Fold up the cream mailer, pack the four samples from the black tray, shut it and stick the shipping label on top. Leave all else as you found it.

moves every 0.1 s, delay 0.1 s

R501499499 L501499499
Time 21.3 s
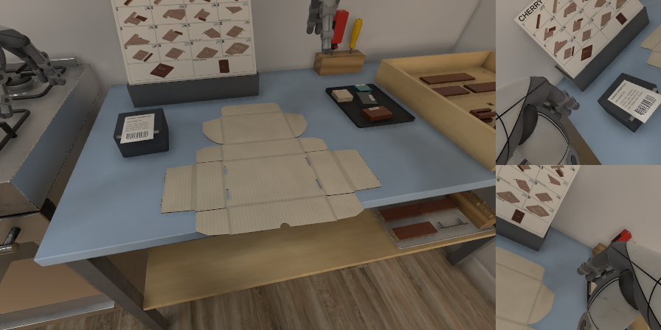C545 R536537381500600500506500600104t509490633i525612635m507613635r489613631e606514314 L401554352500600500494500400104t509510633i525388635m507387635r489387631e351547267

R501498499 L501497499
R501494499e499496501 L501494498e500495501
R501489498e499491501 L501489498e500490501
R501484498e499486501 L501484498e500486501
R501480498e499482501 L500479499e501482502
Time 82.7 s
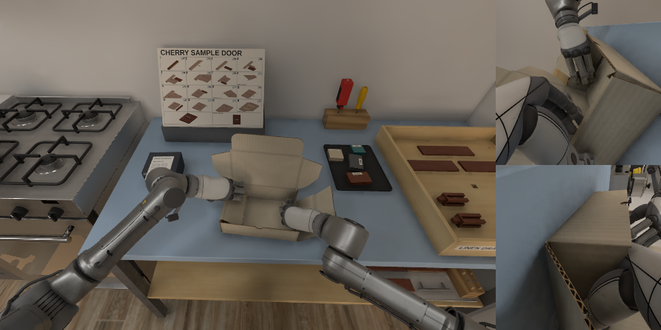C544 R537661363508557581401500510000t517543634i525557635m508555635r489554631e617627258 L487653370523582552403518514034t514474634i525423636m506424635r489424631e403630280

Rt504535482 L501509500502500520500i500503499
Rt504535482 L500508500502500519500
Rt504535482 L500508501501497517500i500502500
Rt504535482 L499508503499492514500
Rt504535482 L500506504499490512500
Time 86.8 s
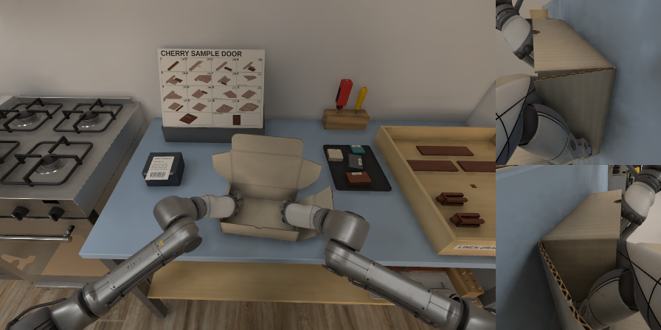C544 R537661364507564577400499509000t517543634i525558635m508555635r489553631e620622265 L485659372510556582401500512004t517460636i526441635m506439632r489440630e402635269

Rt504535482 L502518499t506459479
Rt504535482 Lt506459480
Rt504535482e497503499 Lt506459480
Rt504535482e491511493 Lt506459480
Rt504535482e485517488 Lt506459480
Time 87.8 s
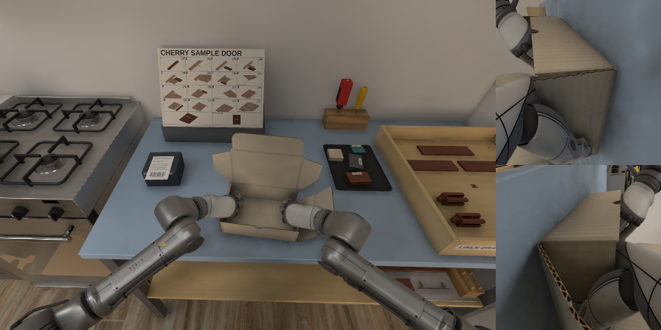C544 R537660363507564577401499510001t517541634i524559636m508556635r489555631e614629257 L485659372505557582400496509004t517460635i526441635m506439632r489439630e405637267

R501490501495500500500t500501500i500501500m500501500r500501500e504494509 L502507499502494505500t505460480
R503483501490501501500t500499499i500502499m500502499r500503500e511485518 L501505499501495504500t505460480
R505476501486502501500t499495499i500506499m500508499r500507500 Lt505460480
R506472501483502502500t499491499i500509500m499510500r500509500 L500505500500498502500t505461480i495519491
R508470500482502503500t498489500i500511501m499512501r500510500 Lt505461480m500502499
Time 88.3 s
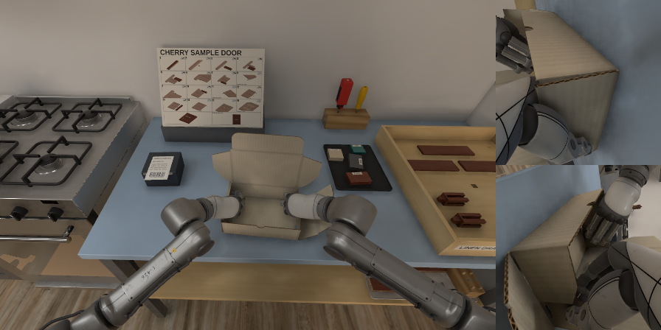C544 R539651363507577564401499512012t516536634i525565635m508564634r489561631e619621267 L485659371497557582400491502004t517458635i525439635m506438632r489439630e411640264

R512470500482502504500t498489501i500511501m499512501r500511500 Lt505462480i496520491
R518471498484500507500m499508500r500512501 Lt505462481
R523472496485499511500 Lt505462481i499521491
R527473494486499513500t500499500e529466498 Lt505462481
R529473493487498514500e526468494 Lt504462481
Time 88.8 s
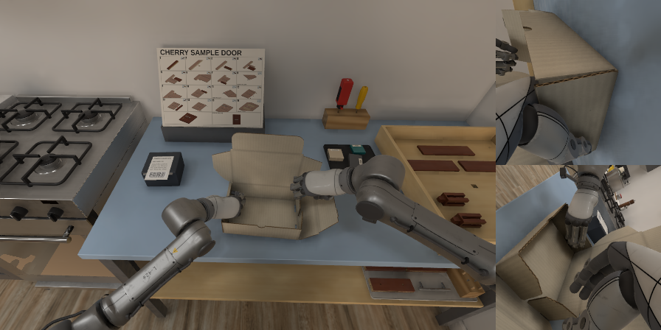C544 R548636360495592539402488514034t514526635i525576636m507575635r488576632e633602274 L485659371496557582401490502004t517458635i520438635m506438632r489439630e412640264

R533477493489498515500 Lt504462481i501522490
R538481494491499516500 Lt504463481
R544493494496500515500 Lt504463481m500503499
R549506495502501514500 Lt504463481i497520491
R545522495506502513500 Lt504463481
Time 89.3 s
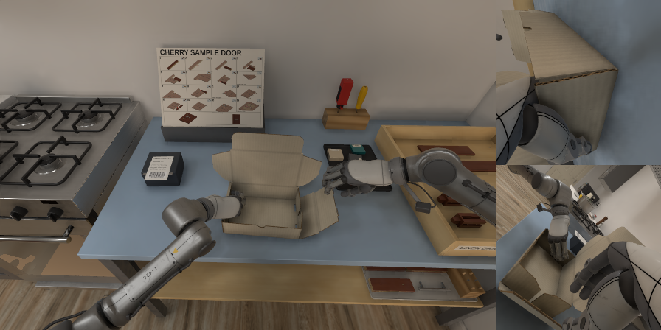C544 R565629356471591529407466514034t514526634i525576636m507575635r488576632e642593265 L485659371496556583400490501004t517458635i526439635m506438632r489439630e412640263

R536534496507503511500 Lt503463481
R521540497507503508500 L499505499500500500500t503463481
R508539498506503505500 Lt503463481
R489529501504502505500 Lt503463481
R473516504502501505500 Lt503463481
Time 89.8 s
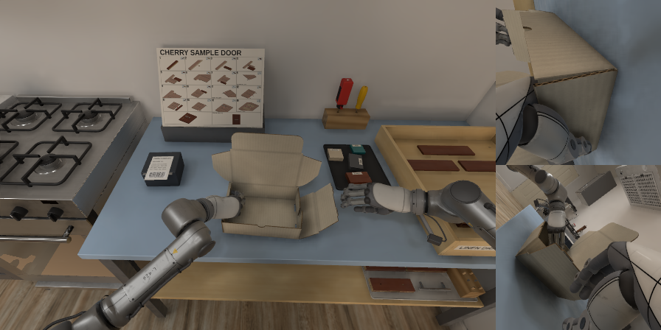C544 R576647356457580541415448513034t514526634i525576636m507575635r488576632e637609251 L485659371496556583400491501004t517458635i525438635m506438632r489439630e412640263

R468503505502501506500 Lt503463481
R470494503504502506500 Lt503463481
R473489502505503506500 Lt503463481
R473488503505503506500e491510500 L500505499t503463481
R470490504505503506500e487514501 Lt503463481
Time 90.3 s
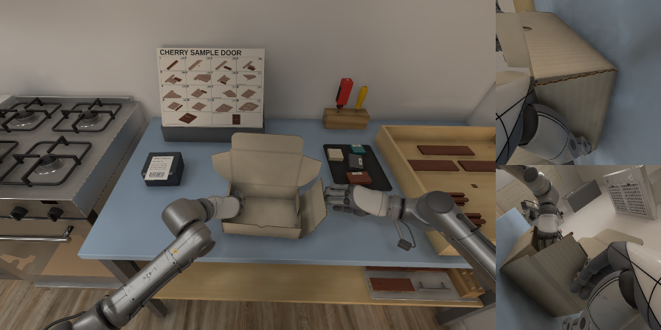C544 R562646358450573547422439512034t514526634i525576636m507575635r488576632e632615251 L485659371496556583400491501004t517458635i525439635m506438632r489439630e412640263

R469492504505503506500e481520499 Lt503463481
R468495503505504507500m500501501 Lt503463481
R469498503506504506500 Lt503463481
R470502503506505505500 Lt503463481
R473506502506505503500 Lt503463481
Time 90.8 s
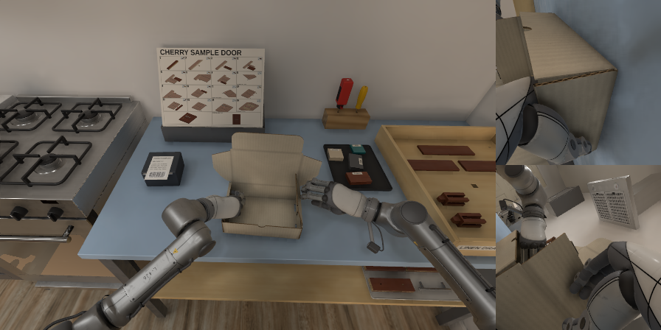C544 R546642360446562557430430511033t514526634i525573635m507576636r488576632e623624250 L485659371496556583400491501004t517458635i525439635m506438632r489439630e412640263

R481509502504504498500i501504500 Lt503463481
R490510503502504493500 Lt503463481
R495509503501502488500i501504501 Lt502463482
R495508501499501485500 Lt502463482
R495507501498500483500 Lt502463482
